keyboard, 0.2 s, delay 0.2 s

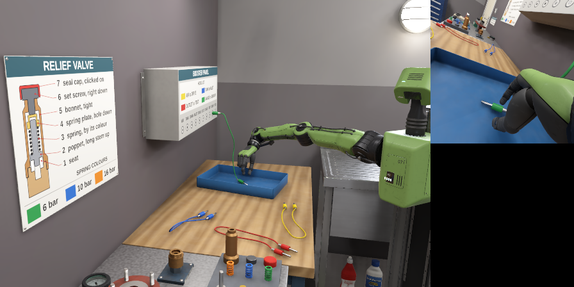R 160 545 1793, -7 96 -28, -68 -25 -69, 17, tips 15 25 124, 15 69 126, 6 44 74, -10 40 66. Base. Camera 599, 0 22 98, 100 -1 0

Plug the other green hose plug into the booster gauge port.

> a6 r4 s8 k1 q1 j1
